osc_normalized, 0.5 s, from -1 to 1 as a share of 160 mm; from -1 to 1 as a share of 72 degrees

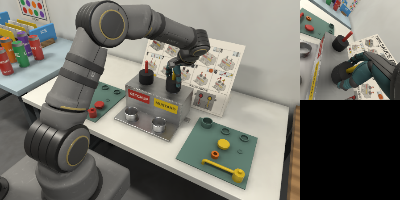R 549 -51 163, 0 -1 -100, 64 77 -1, 62, tips 13 2 105, 20 76 106, 5 77 106. Base. Camera -136 -322 616, 70 38 -60, 49 -87 2

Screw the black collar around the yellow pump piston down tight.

[0.003, -0.002, 0.000, -0.003, -0.005, 0.470, -0.53, 0.000, 0.000, 0.000, 0.000, 0.000, 0.000, 0.000, 0.000, 0.000, 0.000, 0.000, 0.000]
